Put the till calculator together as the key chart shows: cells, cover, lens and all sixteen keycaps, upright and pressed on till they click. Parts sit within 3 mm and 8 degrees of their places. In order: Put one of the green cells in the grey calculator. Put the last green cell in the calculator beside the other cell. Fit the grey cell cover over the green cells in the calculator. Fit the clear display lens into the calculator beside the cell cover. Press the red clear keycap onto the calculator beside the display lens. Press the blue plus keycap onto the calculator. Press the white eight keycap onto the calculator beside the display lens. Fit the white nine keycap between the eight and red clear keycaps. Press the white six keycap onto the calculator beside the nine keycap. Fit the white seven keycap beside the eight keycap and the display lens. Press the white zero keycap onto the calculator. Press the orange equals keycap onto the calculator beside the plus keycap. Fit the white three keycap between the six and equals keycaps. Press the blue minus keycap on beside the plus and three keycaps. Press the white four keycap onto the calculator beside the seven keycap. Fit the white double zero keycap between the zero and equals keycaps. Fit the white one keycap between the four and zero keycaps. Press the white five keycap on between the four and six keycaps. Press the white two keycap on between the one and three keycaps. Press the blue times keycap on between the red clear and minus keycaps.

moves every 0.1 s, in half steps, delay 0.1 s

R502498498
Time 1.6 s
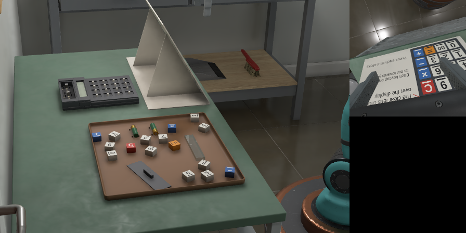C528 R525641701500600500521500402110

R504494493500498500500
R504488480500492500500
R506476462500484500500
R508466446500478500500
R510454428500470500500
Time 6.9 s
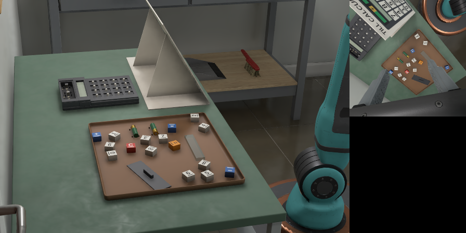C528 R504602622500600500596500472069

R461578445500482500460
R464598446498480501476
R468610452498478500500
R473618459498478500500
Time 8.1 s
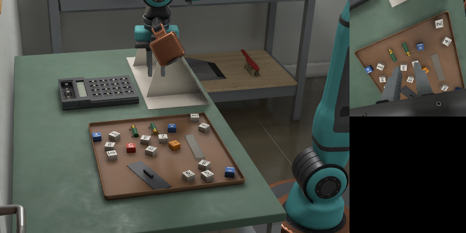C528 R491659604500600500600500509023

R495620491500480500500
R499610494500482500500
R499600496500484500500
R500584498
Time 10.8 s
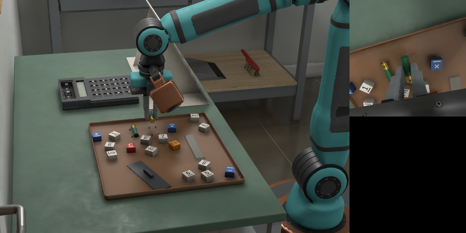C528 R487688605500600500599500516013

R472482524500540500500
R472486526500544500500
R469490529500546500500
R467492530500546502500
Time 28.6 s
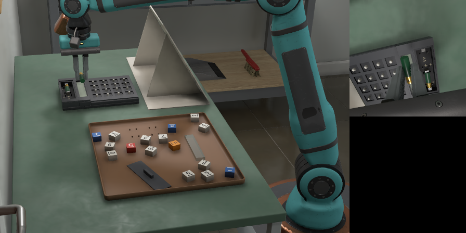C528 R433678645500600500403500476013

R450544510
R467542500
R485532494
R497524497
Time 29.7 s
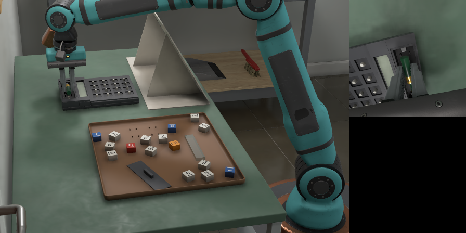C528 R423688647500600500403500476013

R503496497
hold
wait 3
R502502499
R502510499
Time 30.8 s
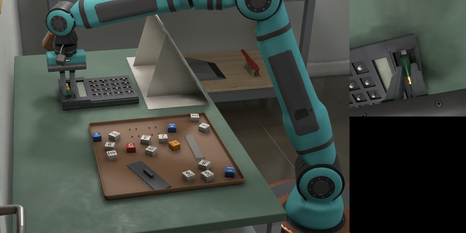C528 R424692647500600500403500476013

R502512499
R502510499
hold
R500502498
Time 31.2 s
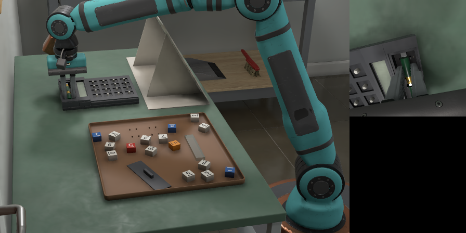C528 R424694647500600500403500476013

hold
hold
hold
R502498499500500500510
hold
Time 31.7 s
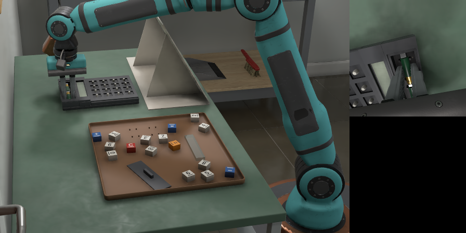C528 R423695647500600500403500476013

hold
R502498499500500500497
hold
hold
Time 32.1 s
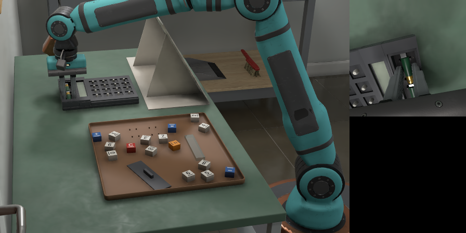C528 R424695647500600500403500476016

hold
hold
hold
R502488500
R502480500
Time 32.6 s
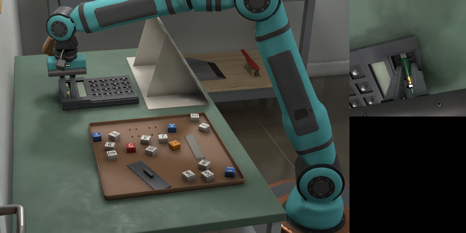C528 R424695647500600500403500476014

R502472499
R502472499
R502476499
R502484499
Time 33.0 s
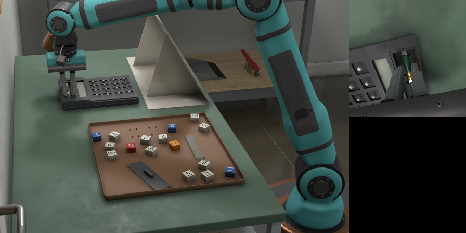C528 R424691647500600500403500476014

R502490499
hold
hold
hold
R502484499500500500506
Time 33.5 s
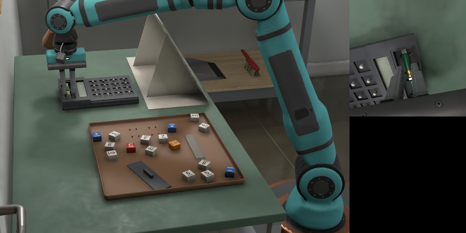C528 R424690647500600500403500476014

R505470495
R516450483500498500500
R533442467500496500500
R553438445500494500500
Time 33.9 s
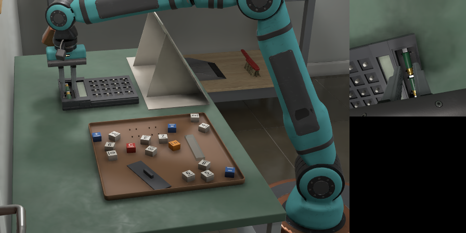C528 R424686646500600500403500476020

R571444425500492500500
R582456408500490500500
R590468401500488500500
R592482396500488500500
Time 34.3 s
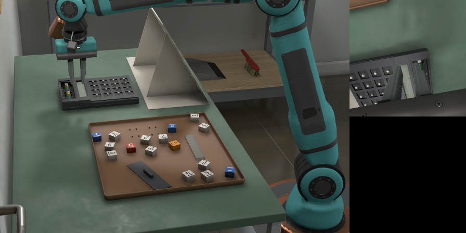C528 R435677635500600500404500472020

R593490393498486499500
R590496391498488499500
R587498389498488499500
R582498386500488500500
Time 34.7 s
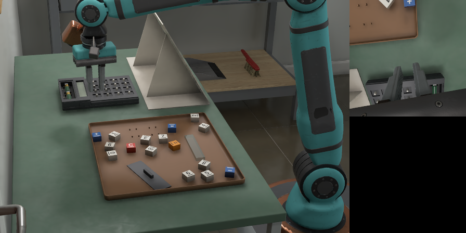C528 R450675617500600500407500464020

R580498381500488500500
R577498380498486499500
R574498380498488499500
R569498378498488499500
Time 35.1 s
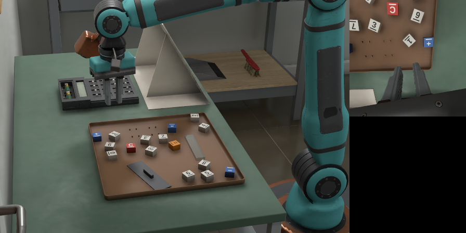C528 R465675594500600500410500457020

R567500375498488499500
R562506372498488499500
R560512373498488499500
R554522377498488499500
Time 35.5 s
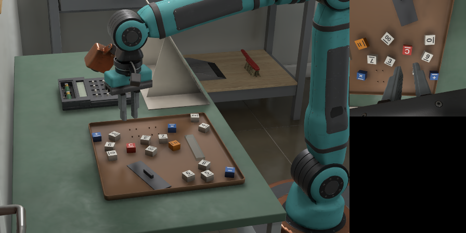C528 R477675573500600500413500450020

R551532382498488499500
R543544395498490499500
R537552409498492499500
R527558434498494499500
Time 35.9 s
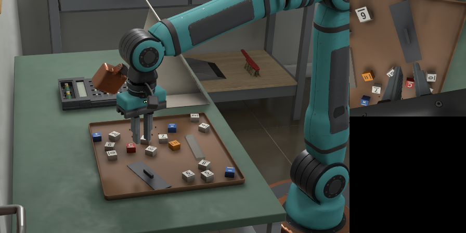C528 R485681553500600501417500445020

R519560455
R510558478
R504550491
R503536500499500502500
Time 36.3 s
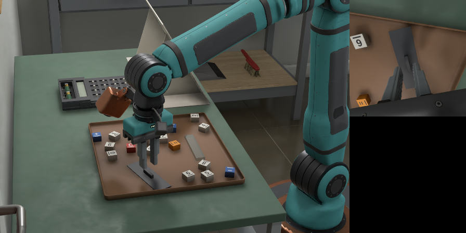C528 R488691546500600500418501443020

R502524501
hold
hold
hold
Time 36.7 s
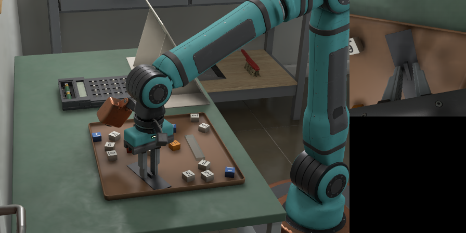C528 R488696545500600500418500443020

hold
hold
hold
R500498503
R499498504
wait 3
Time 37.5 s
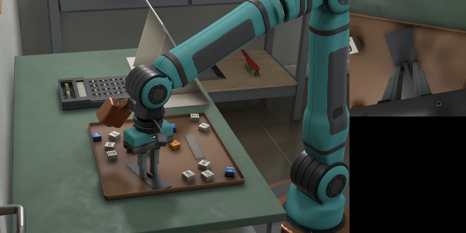C528 R488696546500600500418500443020

R502498501500500500480
hold
hold
hold
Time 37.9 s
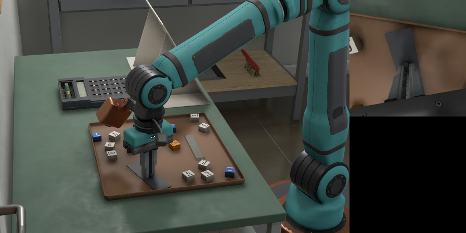C528 R488696546500600500418500443007

R502496501
R502488501
R500476503
R500462507
R494454515
R483454532500502500500
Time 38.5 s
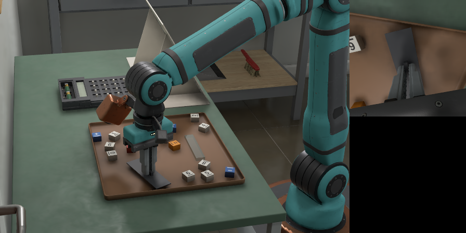C528 R488693546500600500418500443007

R470460550500504500500
R459470569500506500500
R450476584500508500500
R444482597500510500500
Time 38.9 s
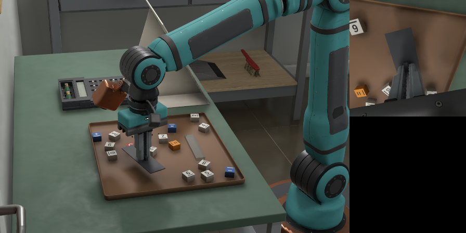C528 R483687553500600500417500444007

R437484607500512500500
R433486614502512501500
R429486618502512501500
R429488621502510501500
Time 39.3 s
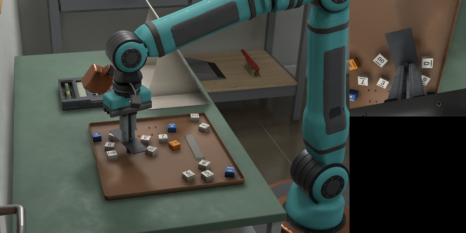C528 R473684570501600499414500450007

R428490622502512501500
R429492621502512501500
R429496621502512501500
R428498621502512501500
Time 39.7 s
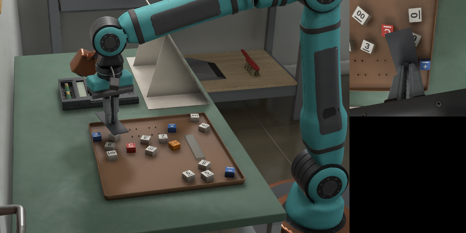C528 R459682593500600499410500457007

R428500621502512501500
R429500622502512501500
R428502619502512501500
R428502620502512501500
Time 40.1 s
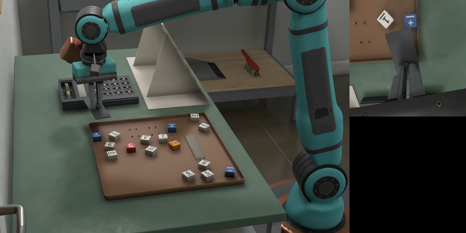C528 R448683612501600499407500462007

R428500616502512501500
R432498612502512501500
R437496603502510501500
R445496594501508503500
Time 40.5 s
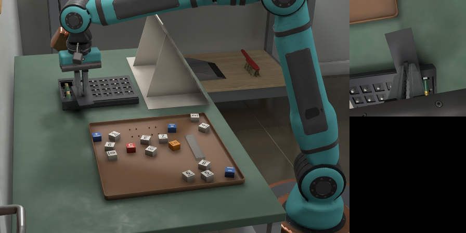C528 R434683634501600499405500470007

R452498584501508502500
R458498571
R465498559500506500500
R474504545
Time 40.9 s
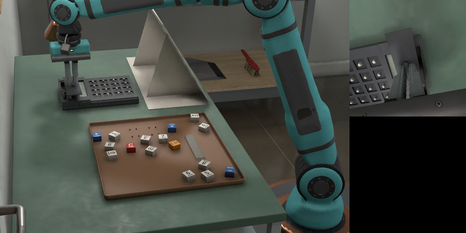C528 R425683649500600500403500474007

R482512528
R490514514
R497512503
R502508500
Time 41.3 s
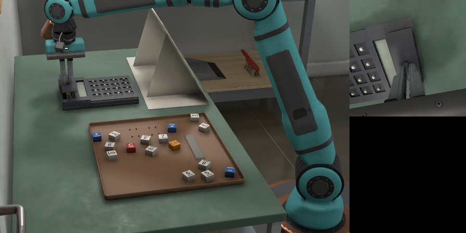C528 R422685654500600499403500475007

R502502499
hold
hold
hold
hold
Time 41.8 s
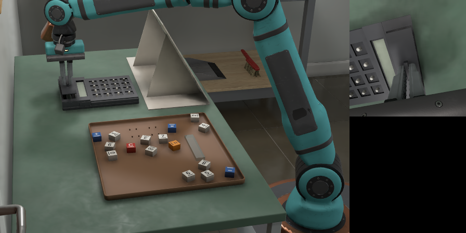C528 R422686654500600499403500475007

R503496497
hold
R503496495
hold
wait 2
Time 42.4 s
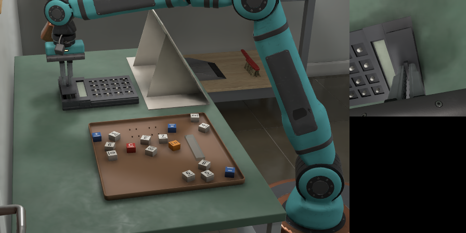C528 R422686653500600499403500475007

R502502500
R502508500
R502512499
R502512499
R502510499
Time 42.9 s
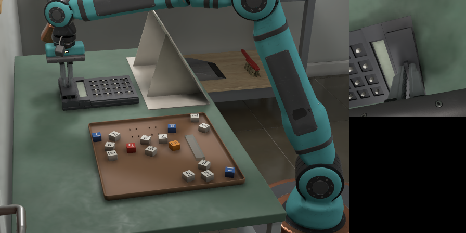C528 R422688653500600499403500475007

R502508499
R502506499
R502504499
hold
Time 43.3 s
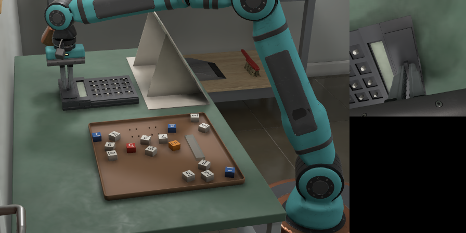C528 R422690653500600500403500475007

hold
R502506499
R502514499
R502518499
R502524499500500500500
hold
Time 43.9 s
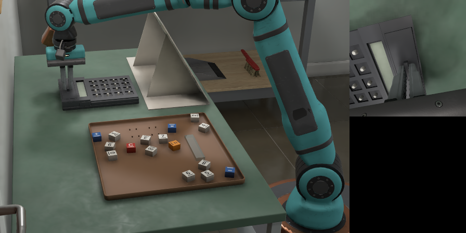C528 R422690653500600500403500475007

hold
R502514499
R502506499
R502500499
R502494499
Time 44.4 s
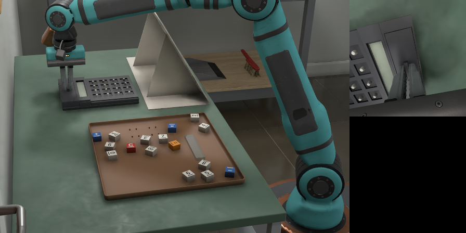C528 R422690653500600500403500475007

hold
R502492499
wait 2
R502492499500500500524
hold
R502494499
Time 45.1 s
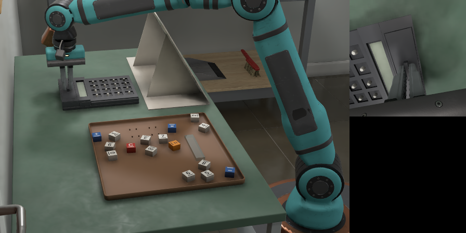C528 R422690653500600500403500475024

hold
R502492499
R502478499
R509464488
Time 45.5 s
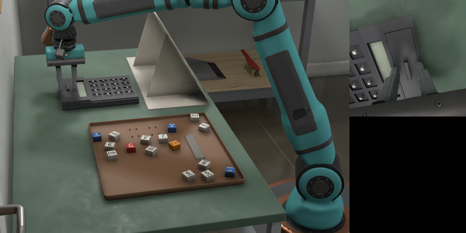C528 R422690653500600500403500475031

R521454472
R542456447
R560466424
R575478408
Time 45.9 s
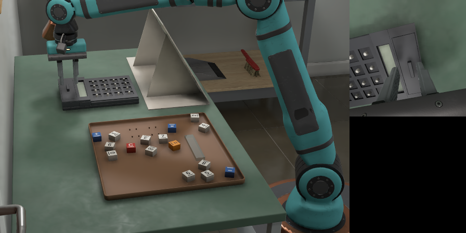C528 R426682648500600500403500475031

R582490397
R589494395
R593496396
R594496398
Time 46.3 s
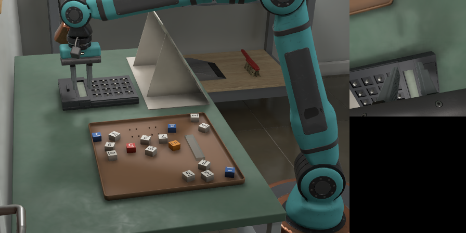C528 R438681633500600500403500475031

R598498401
R601498404
R606498407498502500500
R609496412
